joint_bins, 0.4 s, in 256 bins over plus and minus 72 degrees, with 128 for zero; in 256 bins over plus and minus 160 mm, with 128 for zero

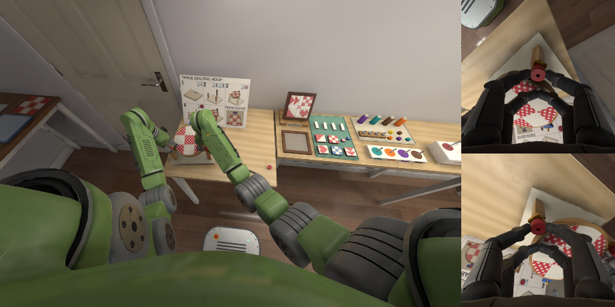R joints -41 27 19 63 139 116 62, 531 179 992, 22 12 -97, -50 87 0, 19, tips 18 -17 146, 18 18 146, -18 6 141, -18 -5 142. L joints 28 -1 40 77 142 138 -19, 508 357 992, 22 -14 -97, 57 82 0, 19, tips 18 17 146, 18 -18 146, -18 -5 141, -18 5 141. Torso joints 828. Base. Camera 100 9 1659, 51 5 -86, 10 -99 0

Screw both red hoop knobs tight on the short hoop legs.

124 149 103 128 104 145 206 7 128 128 128 128 128 128 128 128 128 128 128 128 124 122 171 74 121 128 44 8 128 128 128 128 127 128 128 127 129 128 129 128 127 128 128 128
